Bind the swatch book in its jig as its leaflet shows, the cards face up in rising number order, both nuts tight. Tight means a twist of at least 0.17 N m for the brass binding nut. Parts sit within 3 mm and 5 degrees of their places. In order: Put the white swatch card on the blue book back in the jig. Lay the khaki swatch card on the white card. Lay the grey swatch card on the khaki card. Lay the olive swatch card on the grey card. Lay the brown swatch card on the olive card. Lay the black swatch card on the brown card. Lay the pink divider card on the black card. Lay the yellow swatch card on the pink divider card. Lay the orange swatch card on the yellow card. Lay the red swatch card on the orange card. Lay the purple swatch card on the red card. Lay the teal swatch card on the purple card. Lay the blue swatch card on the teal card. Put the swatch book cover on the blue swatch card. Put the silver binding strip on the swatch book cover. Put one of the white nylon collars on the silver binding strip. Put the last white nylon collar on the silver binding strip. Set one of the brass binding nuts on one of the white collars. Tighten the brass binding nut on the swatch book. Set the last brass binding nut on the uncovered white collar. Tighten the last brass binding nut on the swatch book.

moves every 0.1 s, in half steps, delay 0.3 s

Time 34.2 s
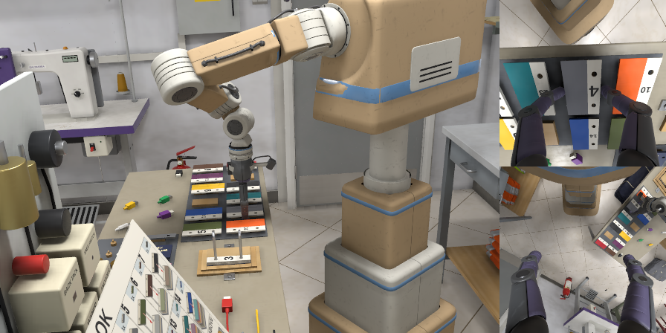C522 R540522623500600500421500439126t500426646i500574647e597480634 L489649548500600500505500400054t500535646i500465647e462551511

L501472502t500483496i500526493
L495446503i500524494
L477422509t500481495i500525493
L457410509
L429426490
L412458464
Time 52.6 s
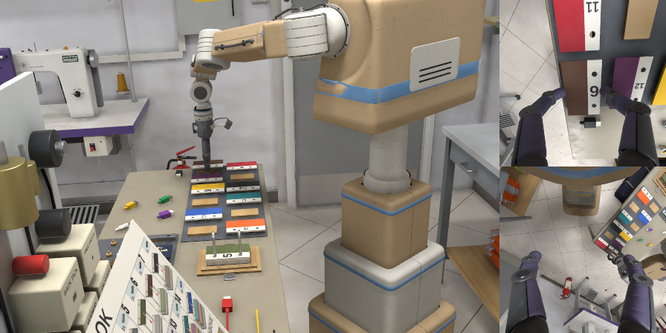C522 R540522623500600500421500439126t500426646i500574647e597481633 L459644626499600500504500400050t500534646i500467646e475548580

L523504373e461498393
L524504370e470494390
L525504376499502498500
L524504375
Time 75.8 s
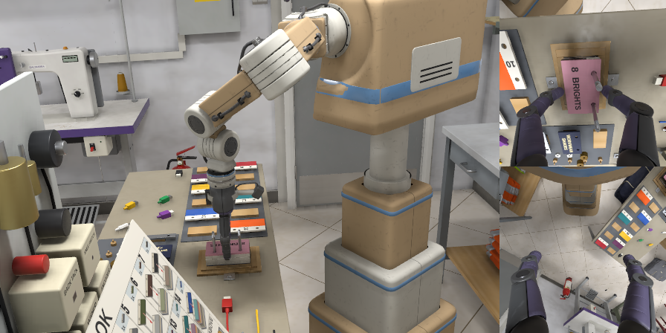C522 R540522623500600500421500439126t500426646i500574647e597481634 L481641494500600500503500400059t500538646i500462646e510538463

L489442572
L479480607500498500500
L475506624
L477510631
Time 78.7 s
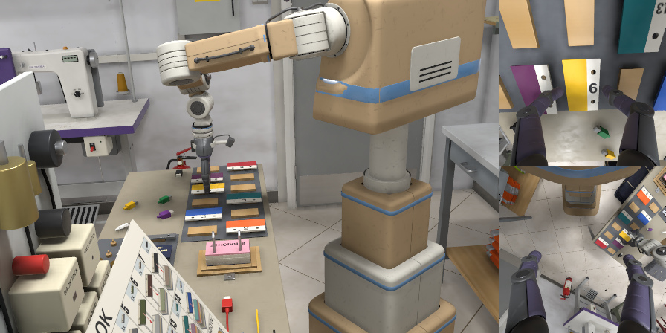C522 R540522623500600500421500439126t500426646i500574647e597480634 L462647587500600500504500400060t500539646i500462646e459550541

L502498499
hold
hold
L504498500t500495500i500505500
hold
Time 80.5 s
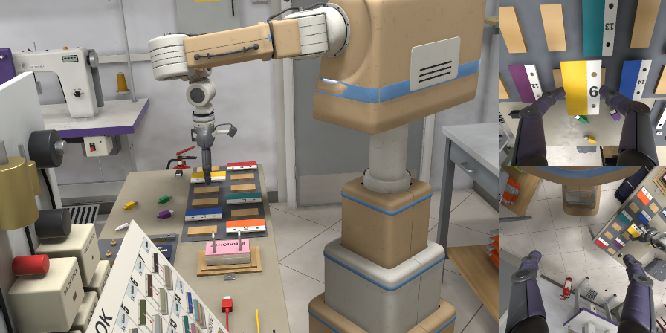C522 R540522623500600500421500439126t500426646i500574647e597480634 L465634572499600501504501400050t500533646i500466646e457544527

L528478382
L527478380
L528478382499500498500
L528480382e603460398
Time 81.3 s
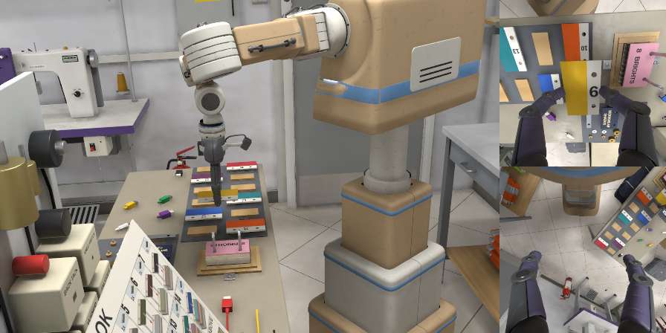C522 R540522623500600500421500439126t500426646i500574647e597480634 L476625521500600501504501400050t500533646i500466646e483534477

L517508423497502499500e564492479
L512514449e535502489
L506516478
L503510494
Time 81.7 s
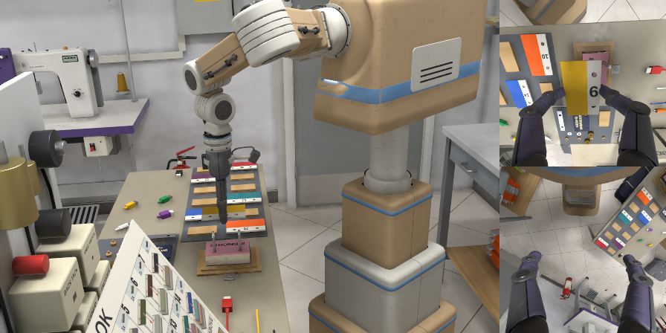C522 R540522623500600500421500439126t500426646i500574647e597481634 L480625498500600501504501400050t500533646i500466646e507525465

hold
L503498501
hold
L503498501501500502500
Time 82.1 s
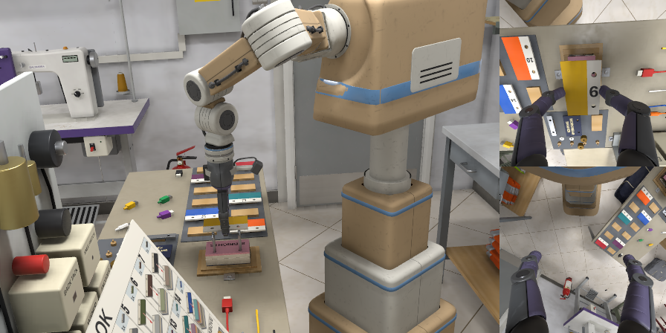C522 R539522623500600500421500439126t500426646i500574647e597481634 L481628494501600500503500400050t500533646i500466646e512526463

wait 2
L503498498
L503500498
L503502498
L502504499
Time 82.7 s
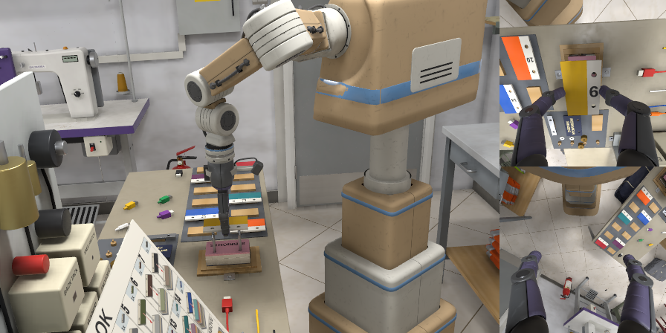C522 R540522623500600500421500439126t500426646i500574647e597481634 L481628494500600500503500400050t500533646i500466646e512526463

L502504499
L503504501
L504512500
L504522500
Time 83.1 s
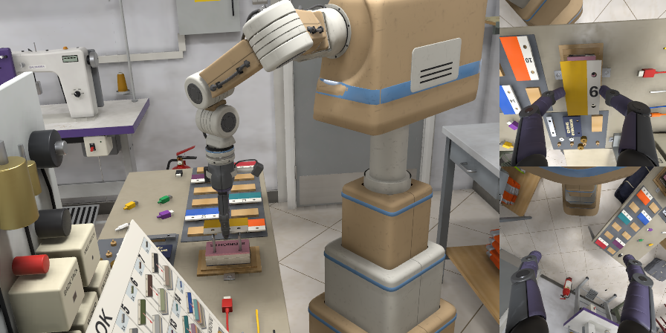C522 R540522623500600500421500439126t500426646i500574647e597481634 L481629493500600500503500400050t500533646i500466646e512527463

L503534501
L502540499
L502536499
L503526498
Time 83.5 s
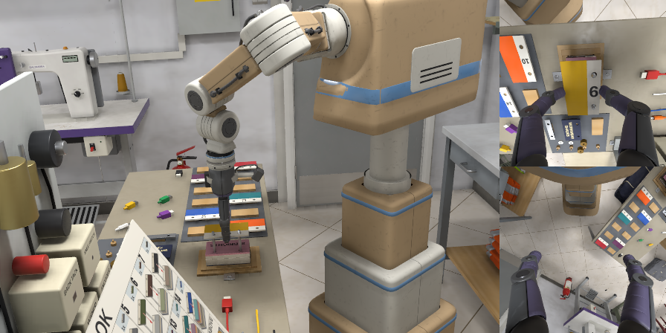C522 R540522623500600500421500439126t500426646i500574647e597481634 L481633493500600500503500400050t500533646i500466646e511529463

L504512500
hold
hold
hold
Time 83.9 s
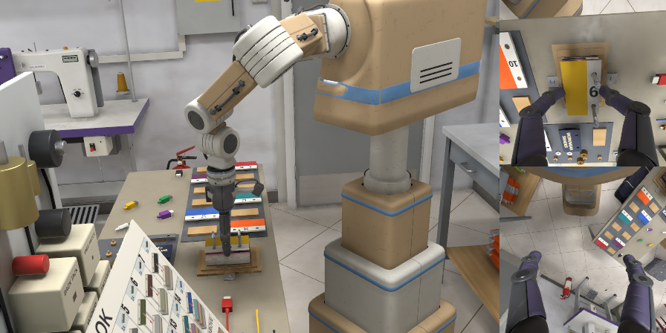C522 R539522623500600500421500439126t500426646i500574647e597481634 L481641493500600500503500400050t500533646i500466646e508533464

Lt500487497i500520496
L503496501t500496499i500507499
Lt500501500i500499500
L503496501t500503500i500497500
Lt500504500i500496500
L502492499
L502474499
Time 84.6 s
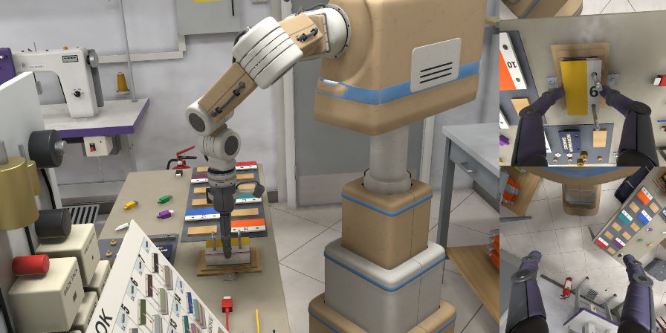C522 R540522623500600500421500439126t500426646i500574647e597481634 L481641493500600500503500400052t500534646i500465646e508533464

L504454502t500501500e514478496
L506432515501500497500t500501500e512474500
L511424535502500492500e491468508
L520460570502498483500e436490526
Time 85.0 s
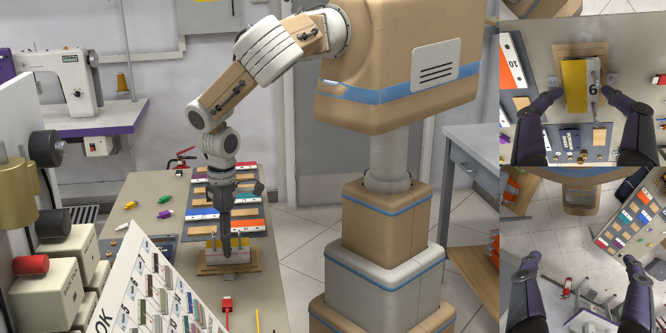C522 R540522623500600500421500439126t500426646i500574647e597481634 L481639493500600500503500400059t500538646i500462646e508532463

L525504601502498476500e387524545
L526536612500498472500
L526544603501498474500
L524550585501500481500
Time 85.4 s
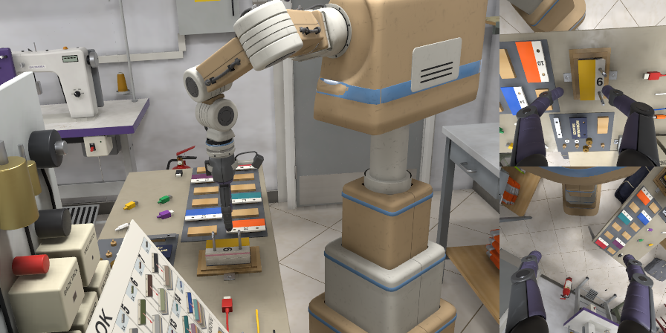C522 R540521623500600500421500439126t500426646i500574647e597481634 L483627501506600501504501400060t500539646i500462646e505527465

L520548562501500490500
L514536536501500495500
L507522517
L503510505
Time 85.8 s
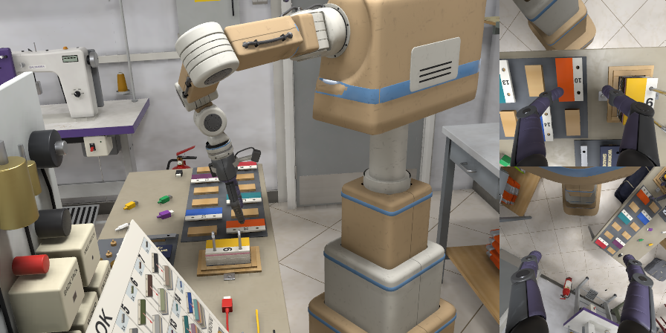C522 R539522623500600500421500439126t500426646i500574647e597481634 L488637523524597501505499400060t500539646i500462646e479536480

hold
hold
L503498501
hold
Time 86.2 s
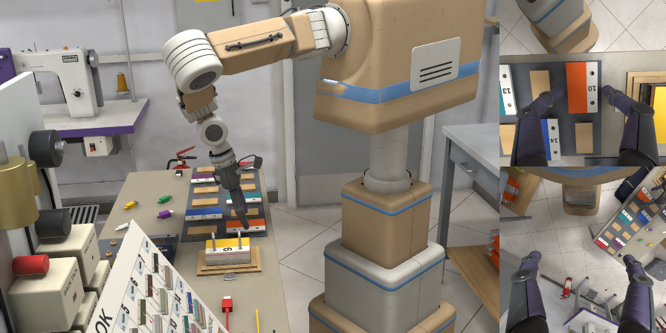C522 R540522623500600500421500439126t500426646i500574647e597480634 L490643528526597501505500400060t500539646i500462646e473539487

hold
L502508499
L502518499501502502500
L502518499
L503514501
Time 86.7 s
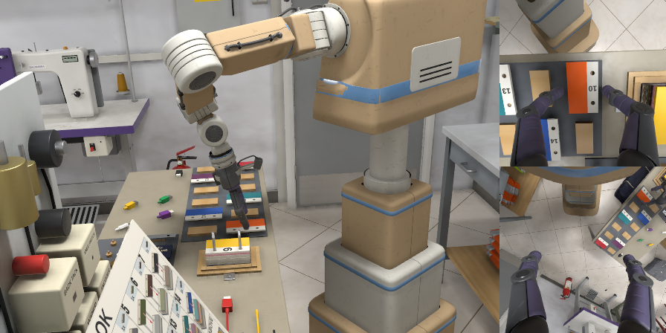C522 R540522623500600500421500439126t500426646i500574647e597481634 L490643528526597501505500400060t500539646i500462646e473539487

L503508501
L503504498
hold
L503498501
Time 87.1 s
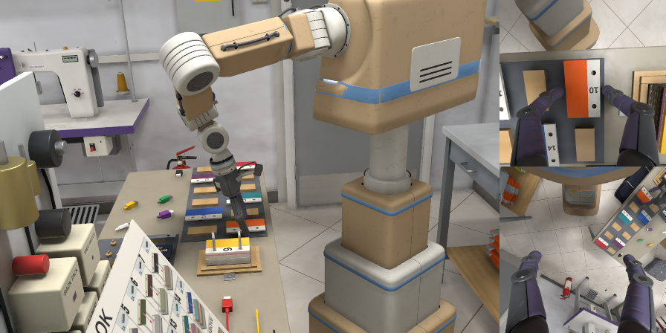C522 R540522623500600500421500439126t500426646i500574647e597481634 L490648528526597501504500400060t500539646i500462646e472541489

hold
hold
L503498501t500495500i500505500
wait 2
Lt500500501i500501500
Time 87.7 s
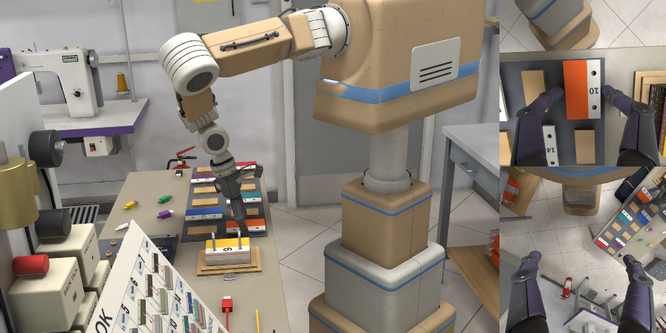C522 R540522623500600500421500439126t500426646i500574647e597481634 L490648528525597501504500400060t500539646i500462646e471541490

Lt500494499i500509499
L502494499t500487497i500519496
L502474499t500482495i500525493
L503446498t500484496
L503416498t500483496i500526493
L500398488
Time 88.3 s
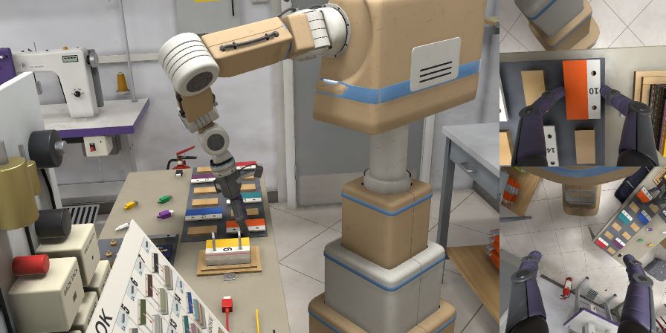C522 R540522623500600500421500439126t500426646i500574647e597481634 L490648528525597501504500400051t500534646i500466646e471541490

L491408452499500498500
L483434415e575458438
L476464391e569438455
L470486381499502498500e554440473
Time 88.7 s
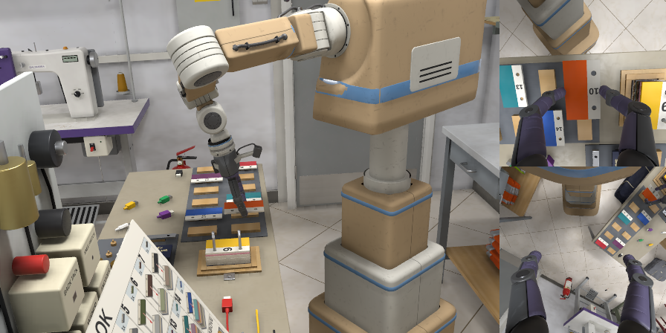C522 R540522623500600500421500439126t500426646i500574647e597480634 L489633527525597502504501400050t500533645i500467646e478536482

L472500393
L478508415
L489514446
L498516476
